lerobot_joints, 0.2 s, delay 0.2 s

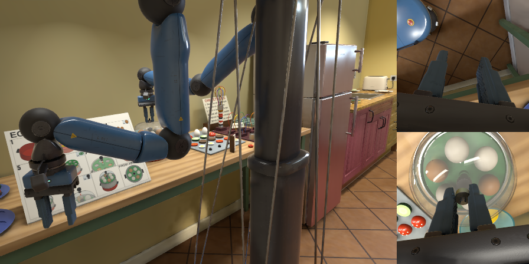R joints -20 44 62 0 -106 41, 639 -14 203, 0 0 -100, 36 93 0, 19. L joints 82 -7 121 0 -114 -112, 121 514 122, 0 1 -100, 50 86 1, 41. Torso joints 827. Base. Camera -484 577 446, 75 -61 -25, -64 -77 -5
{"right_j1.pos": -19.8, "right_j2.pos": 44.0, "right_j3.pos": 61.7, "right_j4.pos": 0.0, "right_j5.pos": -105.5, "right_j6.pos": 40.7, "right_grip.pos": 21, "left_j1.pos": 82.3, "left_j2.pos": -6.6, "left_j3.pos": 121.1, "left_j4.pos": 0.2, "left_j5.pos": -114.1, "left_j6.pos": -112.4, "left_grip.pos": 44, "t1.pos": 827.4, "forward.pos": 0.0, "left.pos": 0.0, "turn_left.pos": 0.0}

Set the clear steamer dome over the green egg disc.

{"right_j1.pos": -19.8, "right_j2.pos": 43.7, "right_j3.pos": 61.0, "right_j4.pos": 0.0, "right_j5.pos": -104.6, "right_j6.pos": 40.7, "right_grip.pos": 40, "left_j1.pos": 82.3, "left_j2.pos": -6.6, "left_j3.pos": 121.1, "left_j4.pos": 0.2, "left_j5.pos": -114.1, "left_j6.pos": -112.4, "left_grip.pos": 44, "t1.pos": 827.4, "forward.pos": -0.2, "left.pos": -0.1, "turn_left.pos": 0.0}
